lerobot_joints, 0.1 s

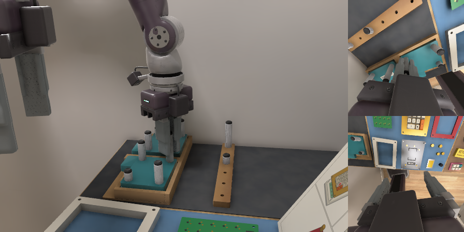R joints 6 0 35 125 0 20 -6, 307 -214 1087, 0 0 -100, 0 -100 0, 94. L joints -17 49 34 72 0 24 -37, 469 64 919, 0 0 -100, -81 -59 0, 15. Torso joints 863. Camera 456 -548 1203, 4 94 -34, 100 -5 -3
{"right_j1.pos": 5.7, "right_j2.pos": 0.5, "right_j3.pos": 35.2, "right_j4.pos": 124.6, "right_j5.pos": 0.0, "right_j6.pos": 19.9, "right_j7.pos": -5.7, "right_grip.pos": 100, "left_j1.pos": -16.9, "left_j2.pos": 49.0, "left_j3.pos": 34.1, "left_j4.pos": 72.3, "left_j5.pos": 0.2, "left_j6.pos": 24.4, "left_j7.pos": -37.3, "left_grip.pos": 16, "t1.pos": 863.1}

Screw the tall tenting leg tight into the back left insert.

{"right_j1.pos": 5.7, "right_j2.pos": 0.5, "right_j3.pos": 35.2, "right_j4.pos": 124.5, "right_j5.pos": 0.0, "right_j6.pos": 19.9, "right_j7.pos": -5.7, "right_grip.pos": 100, "left_j1.pos": -17.1, "left_j2.pos": 49.0, "left_j3.pos": 34.2, "left_j4.pos": 72.4, "left_j5.pos": -0.5, "left_j6.pos": 23.9, "left_j7.pos": -64.8, "left_grip.pos": 0, "t1.pos": 863.1}
